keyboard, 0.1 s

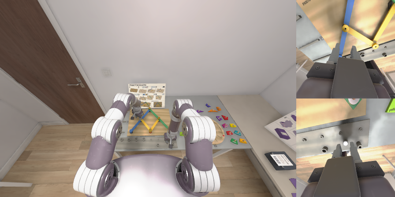R 180 911 314, 0 100 0, 100 0 2, 29. L -93 832 502, 0 100 1, 83 0 -55, 37. Base. Camera 962, 0 74 67, 100 0 0

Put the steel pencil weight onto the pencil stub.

-
